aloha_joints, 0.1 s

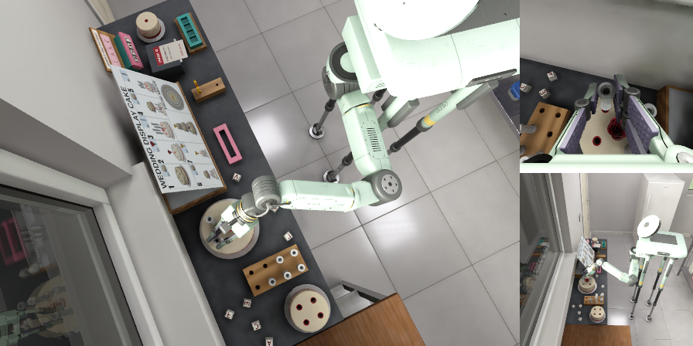R joints -95 88 68 108 113 73 -38, 726 388 208, 67 30 -68, 42 -91 1, 21. Torso joints 618. Base. Camera 610 451 1287, -5 -21 -98, -97 25 0
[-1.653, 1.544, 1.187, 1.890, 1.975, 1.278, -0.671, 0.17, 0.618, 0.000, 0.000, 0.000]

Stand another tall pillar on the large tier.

[-1.658, 1.529, 1.202, 1.900, 1.993, 1.268, -0.675, 0.10, 0.618, 0.000, 0.000, 0.000]
